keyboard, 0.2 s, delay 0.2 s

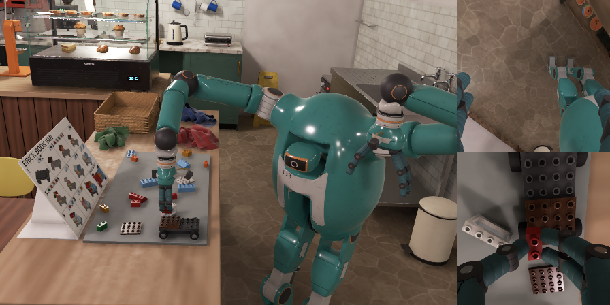R -167 715 1215, 1 100 0, 0 0 -100, 10, tips 0 -13 145, 12 14 146, -12 14 146. L 399 467 970, 0 100 0, -72 0 69, 126, tips 0 75 145, 12 -74 147, -12 -74 147. Base. Camera 807, 2 39 92, 100 -5 0

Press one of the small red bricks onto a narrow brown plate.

R> a2 f4 s11 q1 x10
